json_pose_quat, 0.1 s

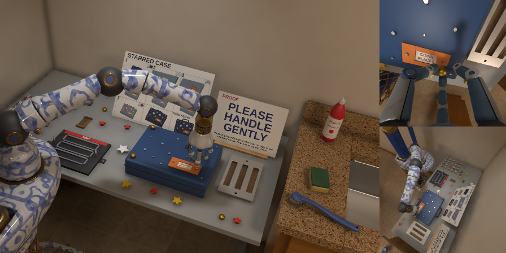R 340 -551 135, 0 2 -100, -34 -94 -2, 18, tips 0 -18 147, 14 8 147, -15 9 146. Base. Camera -786 -723 1215, 76 15 -63, 26 -96 9
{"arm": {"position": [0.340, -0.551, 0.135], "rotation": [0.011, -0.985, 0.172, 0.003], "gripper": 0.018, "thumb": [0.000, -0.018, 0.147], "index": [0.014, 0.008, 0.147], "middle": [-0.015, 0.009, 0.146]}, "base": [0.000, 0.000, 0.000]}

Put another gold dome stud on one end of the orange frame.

{"arm": {"position": [0.340, -0.553, 0.121], "rotation": [0.007, -0.985, 0.172, -0.001], "gripper": 0.004, "thumb": [0.000, -0.016, 0.146], "index": [0.010, 0.006, 0.145], "middle": [-0.012, 0.007, 0.145]}}
